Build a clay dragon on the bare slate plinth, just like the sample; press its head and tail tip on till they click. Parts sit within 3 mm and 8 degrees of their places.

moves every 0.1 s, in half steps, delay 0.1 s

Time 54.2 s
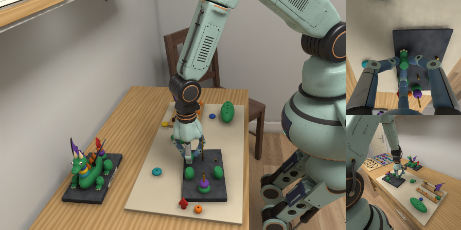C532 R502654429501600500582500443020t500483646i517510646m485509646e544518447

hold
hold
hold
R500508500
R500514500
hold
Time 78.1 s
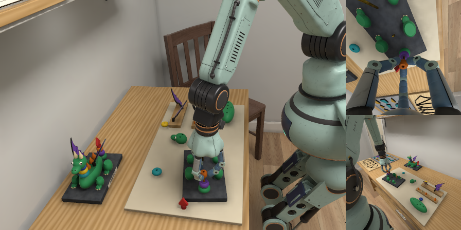C532 R511644399493600501544504410016t500484646i514508646m485508646e554513432

R500520500
R500510500
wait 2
Rt500506497i493496497m509495496
Rt500501500i499500500m501500500
Rt500498500i502501500m498501500
Rt500496500i503502500m497502500
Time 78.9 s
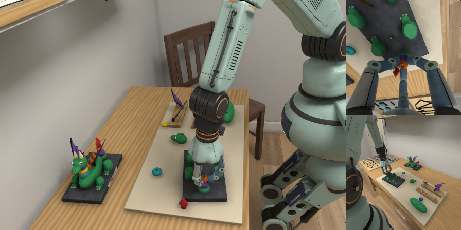C532 R511648399493600501544504410019t500483647i515509646m485509647e553515431

Ri503502500m497502500
Rm498501500
Rt500498500m498501500
Ri501500500
R500496500i501500500
R500488500t500499500
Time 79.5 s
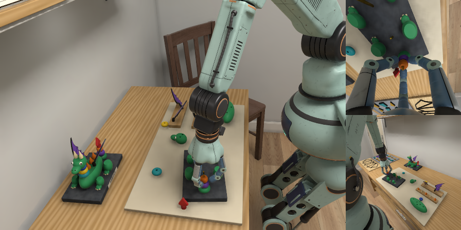C532 R511648399493600501544504410027t500478646i518511646m481511647e553515431

R500480500
R500474500
R500476500
hold
hold
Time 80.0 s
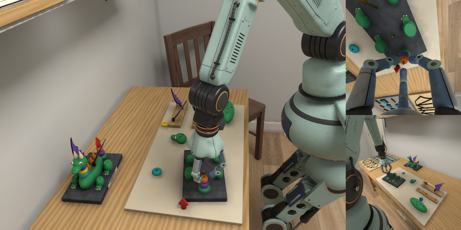C532 R511643399493600501544504410028t500478646i519511646m481511647e555512433

hold
Rt500504501i505503500m504498500
Ri508505503m504498501
Rt500504501i508505502
Rt500506500i508505502m504498500
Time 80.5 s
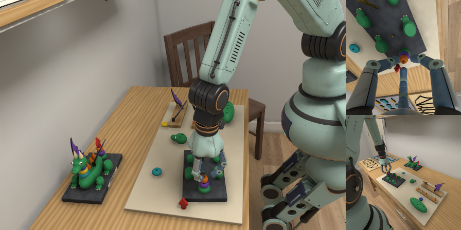C532 R511643399493600501544504410029t500482647i525515648m484510648e555512433

Rt500507499i509505501m505497499
Ri509505501m505497499
Ri509505501
Ri509505501
Ri509505500
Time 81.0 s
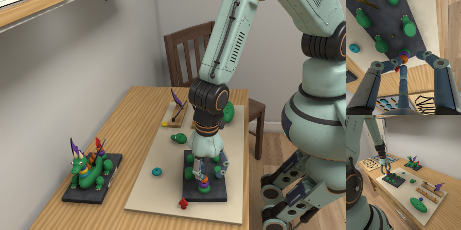C532 R511643399493600501544504410030t500488647i538522650m489506647e555512433

Ri509505500
Ri509505500
Ri509505499
R501496501499502499500i509505499
R504476510499512499500i509505499
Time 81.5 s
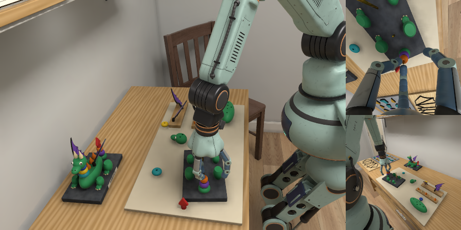C532 R511642399494600501543503410041t500488647i553531649m490506647e555511433

R509454527499528499500i509505498
R522444557497548497500i509505498
R534444587497568494500i507504498
R541456605496586493500
R544470608497594491500
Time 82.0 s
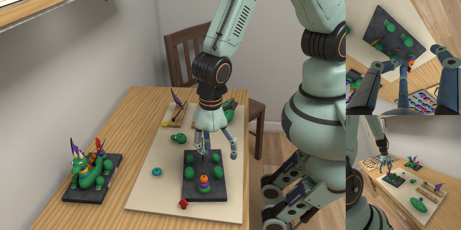C532 R518629417497600500494500400049t500488647i563537647m490506647e565499447

R544480608499598490500
R541488602500598492500
R538492600502600490500
R538496597503598489500
R538500594504598490500
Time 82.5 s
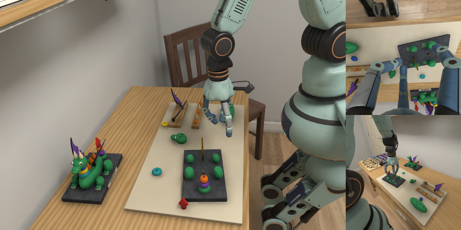C532 R529626444505600498416503445049t500488647i564537647m490506647e574493461

R538504594507598490500
R538506594507598490500
R538510597509598489500
R538514600511598489500
R539520601511596489500
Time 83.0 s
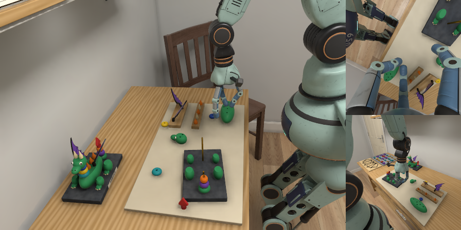C532 R540628470511599496407512534049t500488647i564537647m490506647e577491470

R542528607514596489500
R544538608514592489500
R538550597513578490500
R533556580511562492500
R520554550510542493500
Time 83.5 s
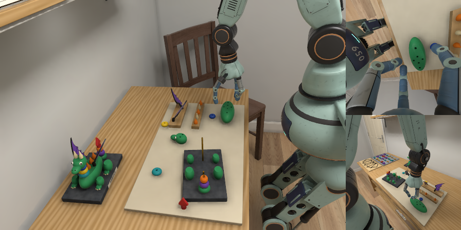C532 R551641498518598494464512593049t500488647i564537647m490506647e568497484

R510544524507524496500
R503526509504510499500
hold
hold
hold
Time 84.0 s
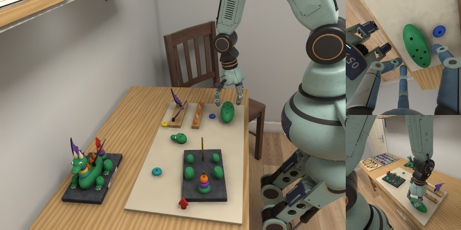C532 R552645500519598495471510595049t500488647i564537647m490506647e563502488

hold
R494512503
R491524506501500501500
R494534506
R499540501
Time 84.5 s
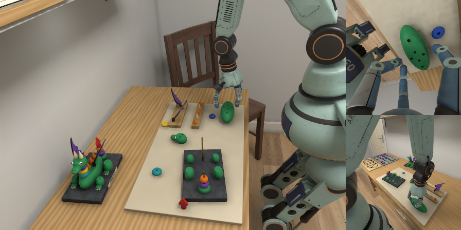C532 R551650501518598496471509595049t500488647i564537647m490506647e559505490

R500538500
R500530500
R500518500
hold
hold
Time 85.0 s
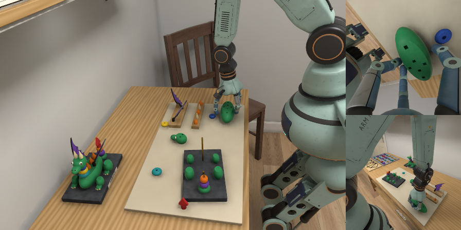C532 R551657501518598496471509595049t500488647i564537647m490506647e554510493

hold
Rt500502500i492495502m502499500
Ri491495502
Ri491495502
Ri491495501
Ri491495501
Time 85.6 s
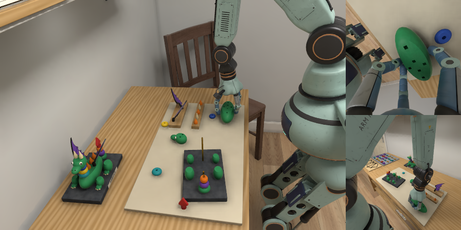C532 R551657501518598496471509595041t500490647i556532649m491505647e554510493

hold
Rm502500499
hold
Rm503500499
Rm504500499
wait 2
R494476491499488501500
R488452479496472504500
R474436453491448508500
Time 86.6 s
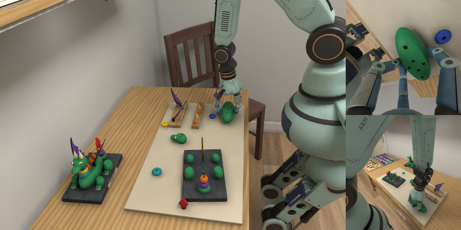C532 R549651499517599497461510592036t500490647i551530649m493505646e558506489

R463436430490426510500m498500500
R456442423490412513500
R456450423490406513500
R459458426490406513500m499500500
R459464429491404511500
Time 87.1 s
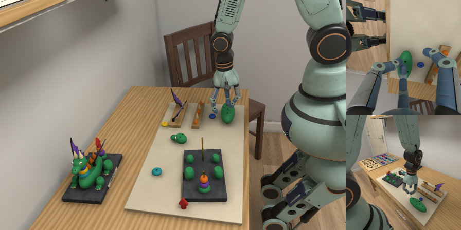C532 R539637481509600499410509543035t500490647i549528649m491505646e569495474

R460468430494404511500
R462470431496404513500
R460470433498404513500
R462472431500404511500
R460474430503404511500
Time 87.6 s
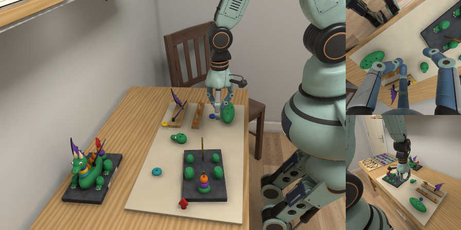C532 R528628460498600500415498447034t500490647i548528649m491505646e575492466

R460476430503404511500
R460478427505406511500
R457478424508406511500
R453480417510406510500
R451484412511408509500
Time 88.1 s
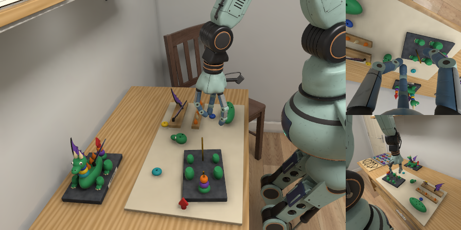C532 R516622440488599501489499401034t500490647i548528649m491505646e574492459

R452492413511418509500
R457502422510432507500
R468514444506454506500
R482522470504472504500
R493516487
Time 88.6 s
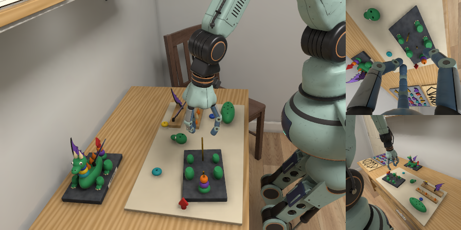C532 R506622423483598501541508409035t500490647i548528649m491505646e567497450

hold
R501500501499500501500
hold
hold
hold
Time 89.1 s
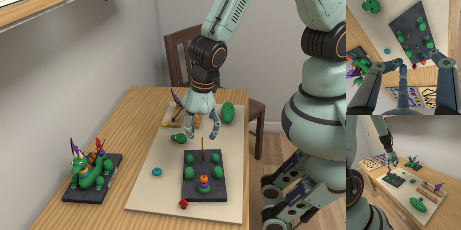C532 R506624422482598501544509411035t500490647i548528649m491505646e567497450

hold
Rt500498500i509505499m499501500
hold
Ri509505498
Ri509505498
Ri508504498
hold
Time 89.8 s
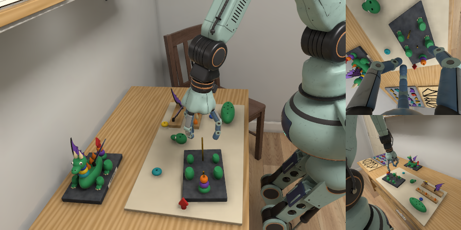C532 R506624422482598501544509411047t500488647i562536647m490505646e567497450

hold
Ri501501500
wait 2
R500486503500504500500
R505474511499510499500
R521480536494528497500
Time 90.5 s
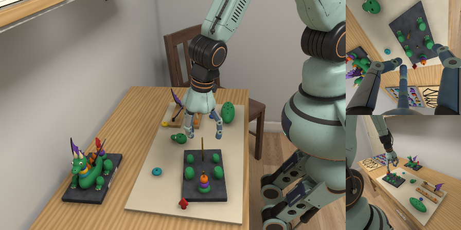C532 R506622422482598501542509410049t500488647i565537647m490505646e569496451

R536492560492550494500
R545504579489572491500
R551512587487588490500
R551516587486598488500
R547518580489600489500
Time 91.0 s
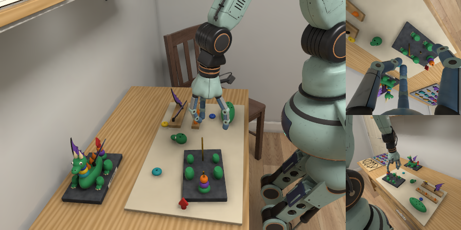C532 R517622441489599500482498402049t500488647i565537647m490506646e576492460

R543518573493598487500
R541520571495598486500
R540520570496600487500
R538520569499600487500
R540522567502600487500
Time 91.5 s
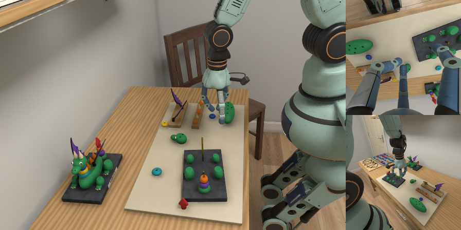C532 R529627461499600498410498457049t500488647i565537647m490506646e575492467

R540522567503598486500
R541524569506598486500
R541526571506598486500
R544530574509598486500
R547534577512596486500
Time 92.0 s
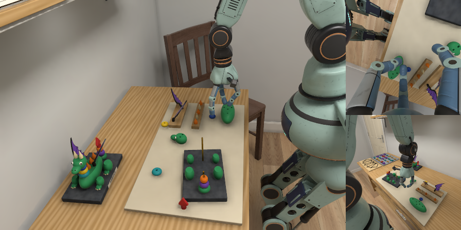C532 R540634480510599496413511548049t500488647i565537647m490506646e571494475

R545538579513590487500
R544540574513578487500
R534540556510556490500
R521532533507532496500
R508518514506514497500
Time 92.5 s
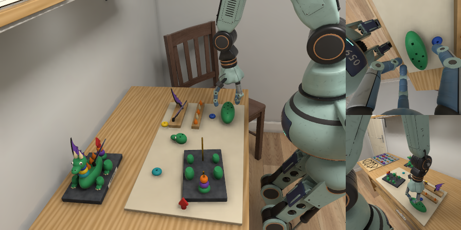C532 R551644498518598495466511593049t500488647i565537647m490506646e564501487

R501506504
R500500500500500500500
hold
R500500500
hold
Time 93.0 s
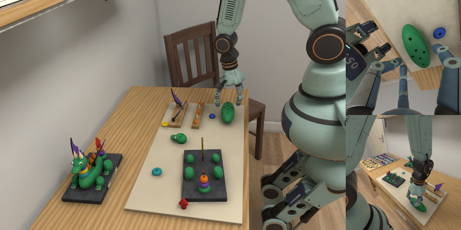C532 R552646499518598496470510595049t500488647i565537647m490506646e563502488

hold
R499514501
R496530504
R494538503
R497538500
R500532500
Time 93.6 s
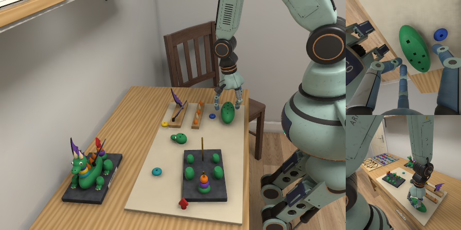C532 R551652500519598496470510595049t500488647i565537647m490506646e557507491

R503524500
R500512500
R500504500
hold
hold
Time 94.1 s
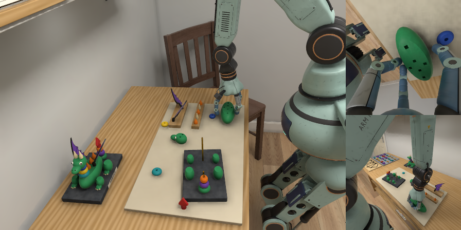C532 R551657500518598496469510595049t500488647i565537647m490506646e554510492

Rt500502500i497498500m501499500
Ri491495502
Ri491495502
Ri491495502
Ri491495501
Ri491495501
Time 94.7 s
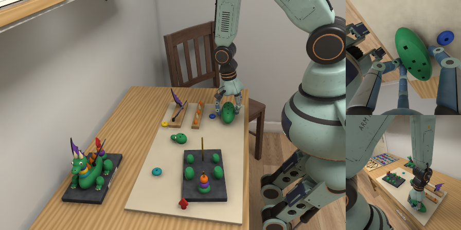C532 R551657500518598496469510595041t500490647i556532649m491504646e554510492

Ri491495501m501501500
Ri492494501
Ri492494501m503502501
Rt500501499m504503501
Rt500502499
Rm505503499
R499496499500496500500
R494476491499488501500
R488454479496474504500
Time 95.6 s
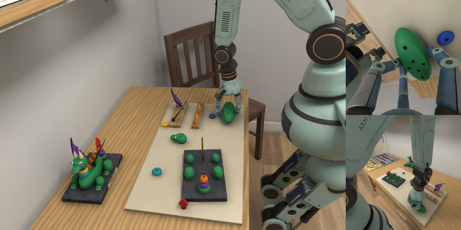C532 R551656500519598496467510594040t500490647i555531649m491506648e555509491

R475438454493448507500
R461432434490426510500
R455438424488414514500
R455448424488408514500
R457456427490404513500
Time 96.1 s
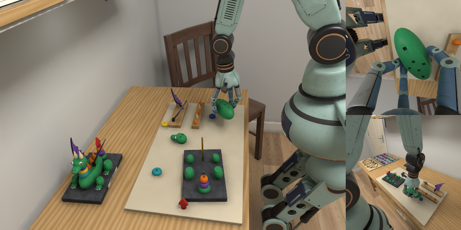C532 R542640484511599498419510557040t500490646i556531649m491506648e567497476

R459460429493404513500
R462466431493406513500
R462468431496404513500
R460470433498404513500
R460470433500406511500
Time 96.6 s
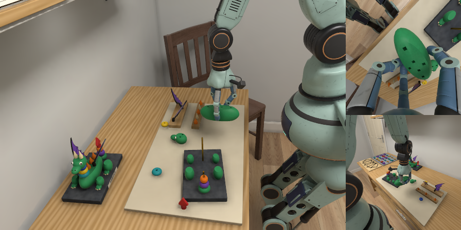C532 R531630465501600500404501471040t500490646i556531649m491506648e574492467

R462472431500404511500
R460474430503404511500
R459474429505406511500
R457476424507408510500
R453478417510404510500
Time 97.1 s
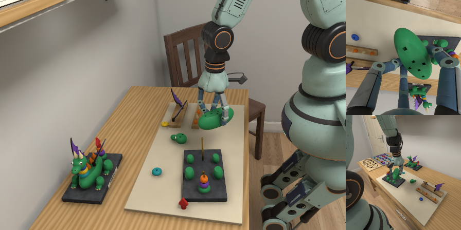C532 R520623446491600501463498407040t500490646i556531649m491506648e575492460

R450482414511406511500
R450490414510418510500
R456502423510434507500
R470514446507454504500
R485520470503474503500
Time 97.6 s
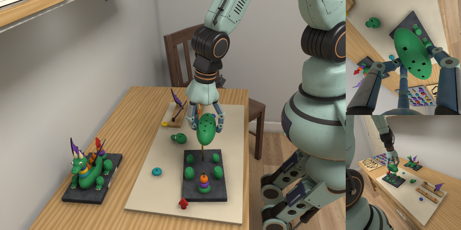C532 R507621424482598502537509408040t500490646i556531649m491506648e569496451

R495514489500490503500
hold
R501498501500500500500
hold
hold
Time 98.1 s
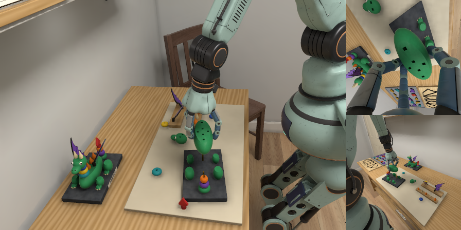C532 R506624422481598502544510411040t500490646i556531649m491506648e567497450

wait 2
R499504501494502500500
R497508503492504500500
R499508504492504500500
R500506503
R501504501499502499500
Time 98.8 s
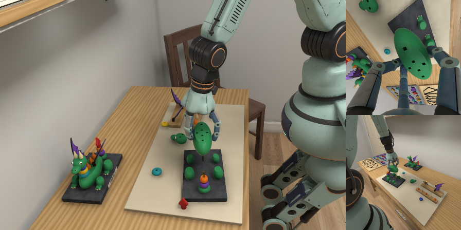C532 R505626422480598497542505410040t500490646i556531649m491506648e566498451

hold
hold
R500498500
hold
R500502500499500501500
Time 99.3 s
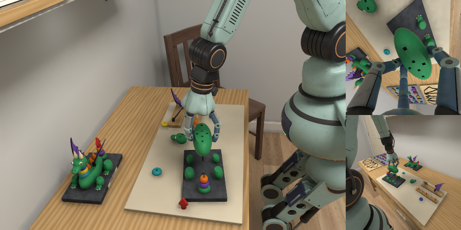C532 R505626422481598497542505409040t500490646i556531649m491506648e566498451

R500506500
R500508500
R500508500
hold
hold
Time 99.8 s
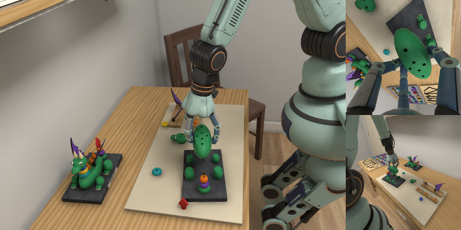C532 R505628422480598496542505409040t500491646i556531649m491507648e565499450

hold
R503516500
R503532500
R500542500
R500548500
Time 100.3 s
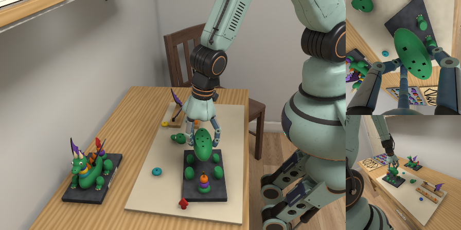C532 R505633422480598496541505409040t500491646i556531649m491507648e561502449

R500548500
R501542499
R501532499
R501524499
R500512500
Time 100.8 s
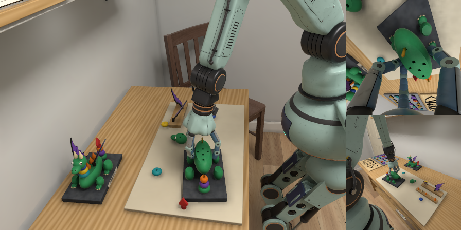C532 R505645422480598496541505409040t500490646i556531649m491506648e554508446

hold
hold
hold
hold
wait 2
R503504500
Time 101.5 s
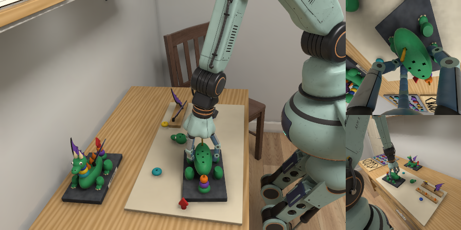C532 R505646422480598496541505409040t500490646i556531649m491506648e553508445

R501508501499500499500
R501510501
R500510500
hold
R503502500
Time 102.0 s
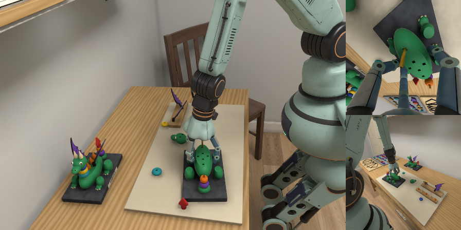C532 R505648422480598496542505409040t500490646i556531649m491506648e552510445

hold
hold
R500498500
hold
R500502500
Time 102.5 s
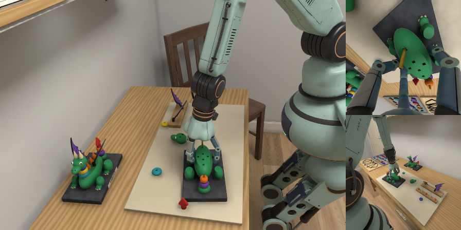C532 R505648422480598496542505409040t500490646i556531649m491506648e552510445

R503512500
R503516500
R501514499
R501508499
hold
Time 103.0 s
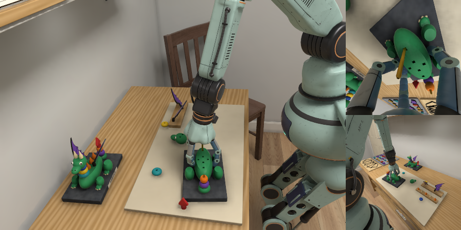C532 R505652422480598496541505409040t500490646i556531649m491506648e550512444

hold
R501500501t500495500i504502500m501500500
Rt500496499m501500500
Rt500496499i505503499m501500500
Rt500498500i503502499
R500502500t500500501i501500500m502500499
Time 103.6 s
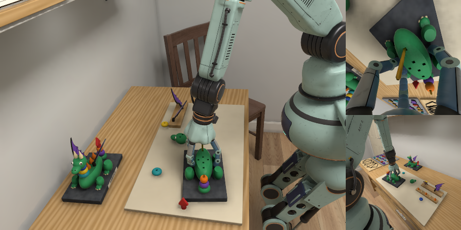C532 R505651422480598496541505409047t500486646i561534648m490506649e550512444

Ri499499500m503500498
Rm503501498
Rm503501498
Ri499500500m504502499
hold
Rm504501500
Rm505500500
R503498500
R503488500
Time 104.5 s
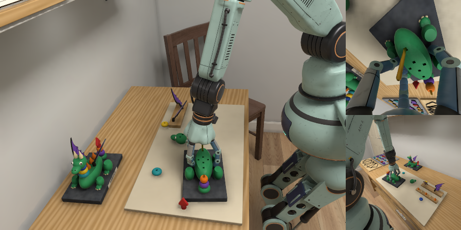C532 R505651422480598496541505409045t500486647i559533648m491506649e550512444

R500474500m504500499
R500456500m502501499
R500448500m498501500
R500464500i500501499m495500500
R500488500500500500500m495500500
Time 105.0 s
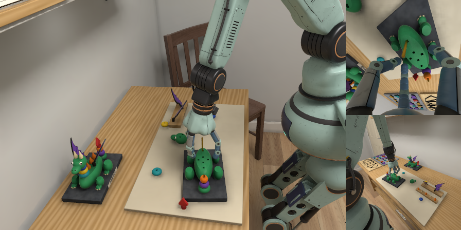C532 R505642422480598496542504409045t500486647i559533648m492507648e556506447

Ri501501499m495501500
Ri501501499m497501500
R500496500t500494500i497499499m493503498
R499474501i491495499
R499450504500504500500t500495500i490495500
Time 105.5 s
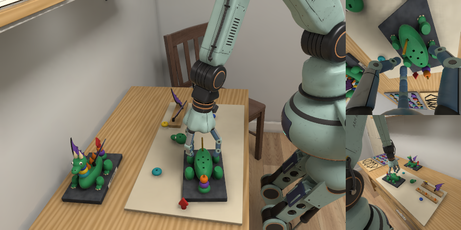C532 R505639422480598496541504409051t500482647i556532647m485509647e557504448

R503438520497518500500i489494500m498501500
R506438541494532497500i489494500
R507448576490552493500i490494500
R511462606489570491500i490494500
R515478622487584490500i490494500
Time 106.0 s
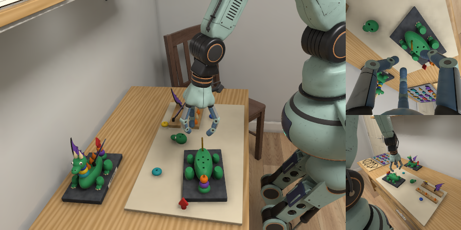C532 R507625438482598496505497400041t500480647i540523647m483510646e569495458

R515490625487594490500i490494500
R515500619489596489500i490494500
R514506615490598490500i489494500
R514512612490598490500i489494500
R514516609493596490500
